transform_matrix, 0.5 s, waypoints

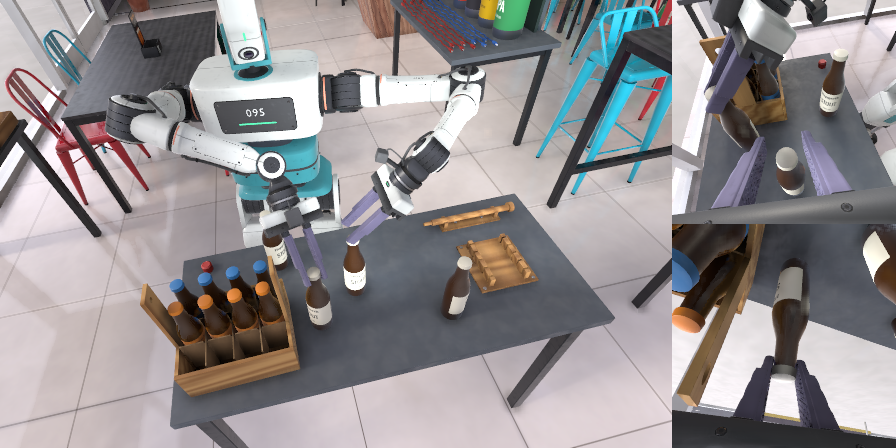R 539 146 246, 63 31 -72, -44 90 0, 29. L 411 229 254, 13 -69 -71, -98 -19 0, 48. Base. Camera 1031 239 936, -68 -5 -73, 1 100 -7
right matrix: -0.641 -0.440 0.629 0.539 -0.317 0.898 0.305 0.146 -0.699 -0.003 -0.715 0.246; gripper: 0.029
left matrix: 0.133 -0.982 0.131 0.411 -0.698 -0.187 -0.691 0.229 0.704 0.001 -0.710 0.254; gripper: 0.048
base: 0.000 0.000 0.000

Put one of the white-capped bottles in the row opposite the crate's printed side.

right matrix: -0.640 -0.436 0.633 0.619 -0.306 0.900 0.311 0.119 -0.705 0.005 -0.709 0.328; gripper: 0.000
left matrix: 0.139 -0.981 0.134 0.412 -0.699 -0.193 -0.688 0.229 0.701 0.002 -0.713 0.254
